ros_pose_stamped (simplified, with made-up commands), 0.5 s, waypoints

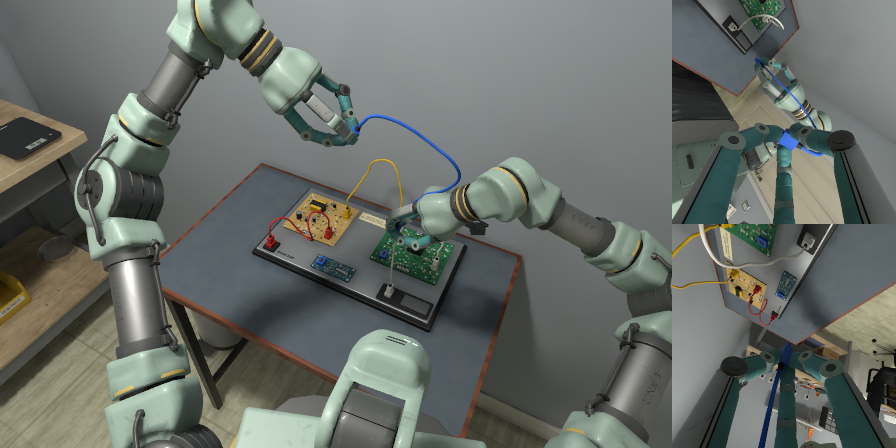R 504 -30 1154, 29 63 -72, -92 39 -3, 6, tips 0 -11 147, 6 9 146, -6 8 146. L 470 68 1373, 0 -72 -70, 87 -35 36, 14, tips 0 16 146, 10 -5 145, -15 -9 146. Base. Camera -92 7 1744, 70 9 -71, 14 -99 1
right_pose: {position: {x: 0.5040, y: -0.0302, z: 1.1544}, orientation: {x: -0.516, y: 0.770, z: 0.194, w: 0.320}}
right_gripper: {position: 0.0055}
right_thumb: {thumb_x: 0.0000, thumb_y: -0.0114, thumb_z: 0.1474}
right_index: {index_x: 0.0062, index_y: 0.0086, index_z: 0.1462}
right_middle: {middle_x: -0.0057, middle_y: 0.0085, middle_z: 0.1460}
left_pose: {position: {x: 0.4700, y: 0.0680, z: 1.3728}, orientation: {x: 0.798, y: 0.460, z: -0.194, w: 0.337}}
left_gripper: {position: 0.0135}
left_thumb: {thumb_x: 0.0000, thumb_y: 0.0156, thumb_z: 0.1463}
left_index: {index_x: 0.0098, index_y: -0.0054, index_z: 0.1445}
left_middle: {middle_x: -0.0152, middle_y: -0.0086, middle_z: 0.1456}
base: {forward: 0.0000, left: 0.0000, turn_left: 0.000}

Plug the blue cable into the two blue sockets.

right_pose: {position: {x: 0.4841, y: -0.0607, z: 1.2506}, orientation: {x: -0.601, y: 0.745, z: 0.162, w: 0.241}}
right_gripper: {position: 0.0277}
right_thumb: {thumb_x: 0.0000, thumb_y: 0.0269, thumb_z: 0.1159}
right_index: {index_x: -0.0068, index_y: -0.0185, index_z: 0.1297}
right_middle: {middle_x: 0.0070, middle_y: -0.0187, middle_z: 0.1297}
left_pose: {position: {x: 0.4662, y: 0.0731, z: 1.2602}, orientation: {x: 0.784, y: 0.453, z: -0.212, w: 0.367}}
left_gripper: {position: 0.0004}
left_thumb: {thumb_x: -0.0010, thumb_y: 0.0042, thumb_z: 0.1402}
left_index: {index_x: 0.0108, index_y: -0.0053, index_z: 0.1445}
left_middle: {middle_x: -0.0056, middle_y: 0.0032, middle_z: 0.1388}
base: {forward: 0.0001, left: 0.0006, turn_left: 0.000}
